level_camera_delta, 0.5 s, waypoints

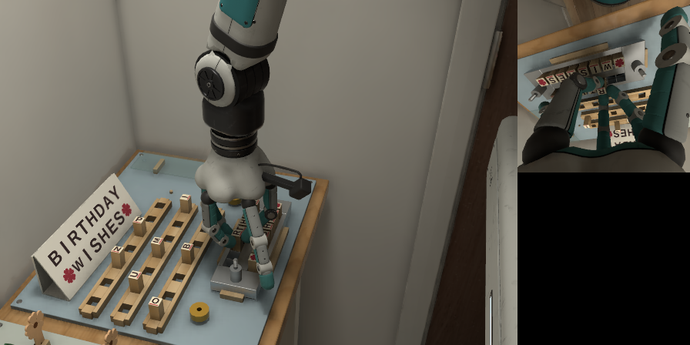R -32 550 644, 0 100 0, -100 0 -9, 11, tips 0 -13 146, 102 -33 137, 7 10 146, -9 12 147, -103 -34 138. Base. Camera 597, 0 57 82, 100 0 0

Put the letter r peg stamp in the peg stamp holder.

R499506500500500500489t500503499i500500500m499499500r502497498l496499496 B500500500
